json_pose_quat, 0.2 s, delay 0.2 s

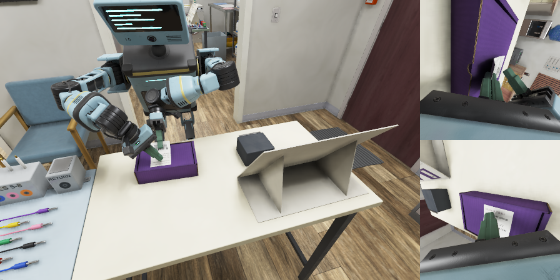R 622 -25 99, 0 54 -84, 28 -81 -52, 0. L 544 -24 87, 82 1 -58, 57 0 82, 0. Base. Camera 1200 84 618, -77 11 -62, 16 99 -2
{"right": {"position": [0.622, -0.025, 0.099], "rotation": [0.276, -0.951, -0.134, -0.038], "gripper": 0.000}, "left": {"position": [0.544, -0.024, 0.087], "rotation": [0.324, 0.625, 0.630, 0.328], "gripper": 0.000}, "base": [0.000, 0.000, 0.000]}

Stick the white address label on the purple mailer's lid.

{"right": {"position": [0.622, -0.026, 0.093], "rotation": [0.277, -0.951, -0.134, -0.039]}, "left": {"position": [0.544, -0.025, 0.087]}}
